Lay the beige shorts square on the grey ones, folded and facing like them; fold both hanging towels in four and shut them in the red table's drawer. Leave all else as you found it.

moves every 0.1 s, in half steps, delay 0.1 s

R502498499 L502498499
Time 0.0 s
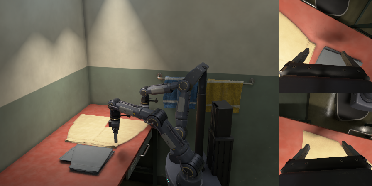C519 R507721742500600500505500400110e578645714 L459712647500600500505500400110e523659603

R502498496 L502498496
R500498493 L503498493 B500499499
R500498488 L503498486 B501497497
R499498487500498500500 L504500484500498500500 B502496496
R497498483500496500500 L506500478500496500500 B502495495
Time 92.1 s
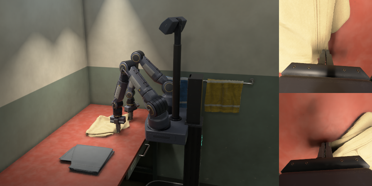C519 R477738780500600500434500425002e494603775 L455738721500600500596500472002e478607702

R503484505500486500500 L497486495
R502470508500478500500 L497472490
R503460510500472500500 L496462489
R504458511500470500500 L496460489
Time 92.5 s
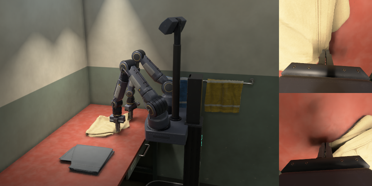C519 R477734781500600500444500417002e500599777 L454734720500600500596500472002e480603699

R504462511500468500500 L497462490
R502464511500468500500 L495464491
R501466509500470500500 L494466490
R499468510500470500500 L494468490
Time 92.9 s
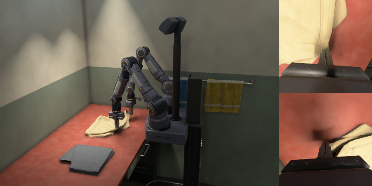C519 R478726784500600500465500406002e508594780 L453726718500600500596500472002e483598694

R498468508500468500500 L494468490
R496468509500468500500 L492468491
R495468508500468500500 L494470490e503486475
R493470509502468499500 L492470491e503486475
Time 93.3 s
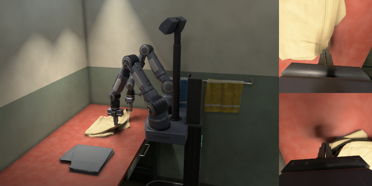C519 R477719786500600500487500401002e515591783 L451720716500600500596500472002e485594689

R492472507502470499500 L494472490
R492472507500470500500 L492472491
R490472506500468500500 L494472490
R490474506500468500500 L493474492
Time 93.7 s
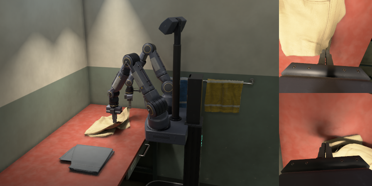C519 R475713788500600500510500401002e519590785 L449714714500600500596500472002e486591685

R489478504500470500500 L493476492
R489482504500476500500 L493482492
R493486504500482500500 L496488493
hold
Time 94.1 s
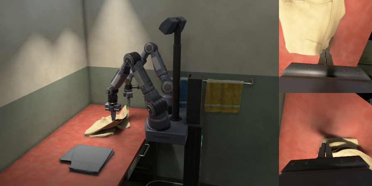C519 R472709789501600500530500404002e521589787 L448710713500600500596500472002e487590683

L501496497
hold
R501498497500498500500
hold
